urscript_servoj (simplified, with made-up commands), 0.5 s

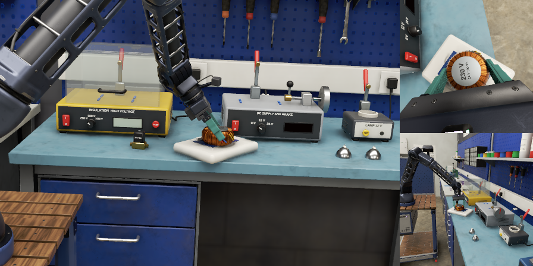R joints -27 39 39 105 98 -52 113, 666 505 66, 61 3 -79, 4 -100 0, 87. Camera 588 -1083 483, 1 97 -26, 100 0 5
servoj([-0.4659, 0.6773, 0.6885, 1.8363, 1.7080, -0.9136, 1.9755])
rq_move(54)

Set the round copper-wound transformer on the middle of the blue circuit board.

servoj([-0.4688, 0.6758, 0.6872, 1.8365, 1.7071, -0.9190, 1.9758])
rq_move(1)
